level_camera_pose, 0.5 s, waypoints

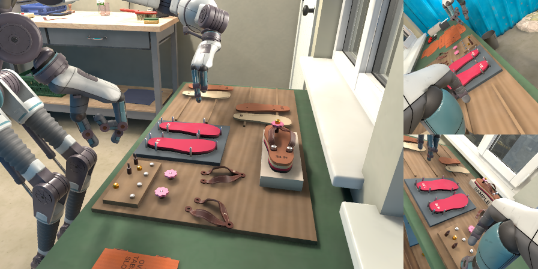R -211 328 607, 0 100 0, 95 0 32, 12, tips 22 35 153, 23 81 155, 8 55 93. L -1 380 1029, 1 100 -2, 19 1 98, 46, tips 22 -12 153, 22 -103 154, 9 -54 93. Base. Camera 464, 0 47 88, 100 0 0
R447582402500600500595500532012t500500500i500500500m500500500 L500595507501600498519501598046t500500500i500500500m500500500 B500500500

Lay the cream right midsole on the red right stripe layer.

L506600541501600500520500598046t500499500i500500501m500500499
